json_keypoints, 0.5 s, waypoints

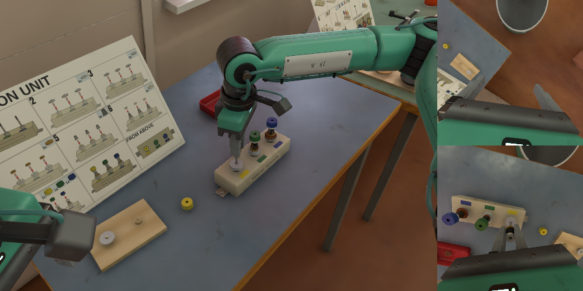R 432 -498 112, 0 0 -100, 12 99 0, 19. L 537 -40 306, 0 0 -100, 0 100 0, 110. Base. Camera 326 34 636, 20 -70 -69, -97 -24 -3
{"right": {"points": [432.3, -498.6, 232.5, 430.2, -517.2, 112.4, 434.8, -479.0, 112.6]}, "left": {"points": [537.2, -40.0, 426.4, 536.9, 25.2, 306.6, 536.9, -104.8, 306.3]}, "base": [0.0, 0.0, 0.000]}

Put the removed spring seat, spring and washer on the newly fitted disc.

{"right": {"points": [431.8, -498.0, 223.0, 430.0, -512.8, 102.9, 433.7, -482.2, 103.1]}, "left": {"points": [537.0, -40.2, 426.4, 536.8, 25.1, 306.6, 536.9, -104.9, 306.3]}}
